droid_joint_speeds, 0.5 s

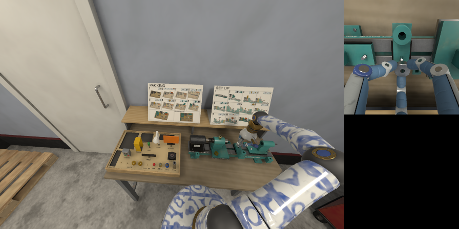R joints 69 61 60 86 -55 66 -58, 509 -290 130, 1 0 -100, 50 86 1, 22, tips 0 -17 145, 17 9 145, -18 10 146. Torso joints 581. Base. Head 4 42. Camera 24 157 812, 74 5 -67, 7 -100 0

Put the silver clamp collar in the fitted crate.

[0.03, -0.04, 0.02, 0.05, 0.01, 0.00, 0.00, 0.95, -0.001, -0.010, 0.008, 0.009, 0.009, 0.013, -0.011, 0.006, 0.013, 0.000, 0.000, 0.000, 0.000, 0.00, 0.00]
